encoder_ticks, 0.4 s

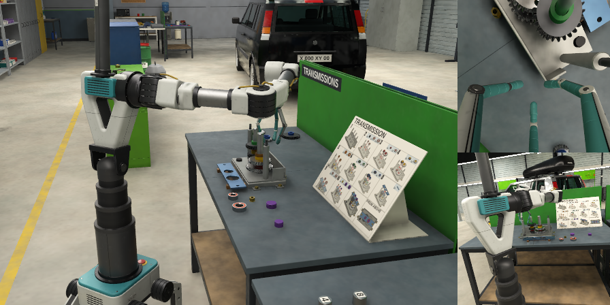R joints 77 83 -64 94 -92 99 122, 465 -492 97, 0 0 -100, 38 93 0, 48, tips 0 -31 199, 26 15 199, -26 15 199. Torso joints 283. Base. Camera -1268 -1204 665, 84 44 -32, 47 -88 0
2928,2993,1323,3114,1001,3171,3437,48,0,-31,199,26,15,199,-26,15,199,283,0,0,2048

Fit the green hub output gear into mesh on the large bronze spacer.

2930,2989,1324,3119,998,3175,3445,47,0,-30,199,26,15,199,-26,15,199,283,20,15,2048
